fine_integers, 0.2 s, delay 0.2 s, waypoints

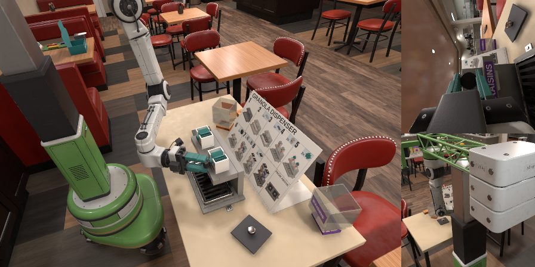R 444 -475 946, 79 -61 6, 0 -10 -99, 36. Base. Camera 310 -1026 1549, 18 75 -63, 95 -31 -9
44428,-47477,94627,-8733,16006,-17705,3619,0,0,0

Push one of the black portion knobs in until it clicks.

44238,-47415,94627,-8774,16045,-17679,4519,28,24,-1
